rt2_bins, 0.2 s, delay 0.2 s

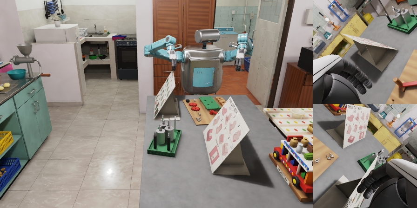R 492 -328 318, 0 0 -100, 100 0 0, 27, tips 15 26 124, 24 68 126, 7 68 125. L 658 119 357, 0 0 -100, -95 31 0, 30, tips 15 -24 125, 24 -69 125, 7 -69 125. Base. Camera 2365 -543 854, -91 4 -41, 5 100 -1

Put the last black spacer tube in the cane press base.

0 128 128 128 128 128 128 182 128 128 128 128 128 128 128 128 128 128 128 128 128 128 128 175 128 128 128 128 128 128 128 128 128 132 148 126
